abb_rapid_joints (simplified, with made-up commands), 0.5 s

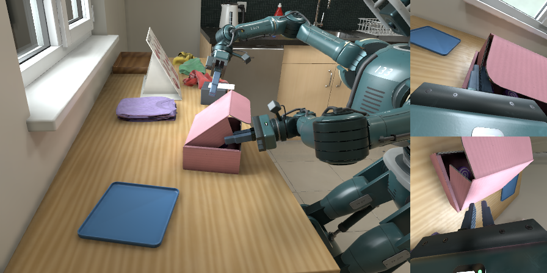R joints 115 37 -116 81 -40 54 25, 565 -98 168, 15 62 -77, -10 78 61, 14. L joints 92 34 -113 129 4 -93 116, 505 111 101, 96 4 -27, 7 -99 12, 2. Torso joints 259. Base. Camera 521 907 488, 6 -90 -43, -100 -8 4
T_ROB_R: MoveAbsJ [115.3,36.7,-116.3,81.4,-39.6,53.5,24.9], v10, fine, tool0;
T_ROB_R: g_MoveTo 14.4;
T_ROB_L: MoveAbsJ [91.6,34.2,-112.8,128.8,4.4,-93.3,116.4], v10, fine, tool0;
T_ROB_L: g_MoveTo 2.4;
Set_torso [258.6];
Set_base [0.0,0.0,0.0];

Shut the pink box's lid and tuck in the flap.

T_ROB_R: MoveAbsJ [112.8,36.3,-115.8,81.7,-38.6,52.5,24.8], v40, fine, tool0;
T_ROB_L: MoveAbsJ [91.6,34.2,-112.6,128.6,4.9,-93.1,116.4], v10, fine, tool0;
T_ROB_L: g_MoveTo 0.0;
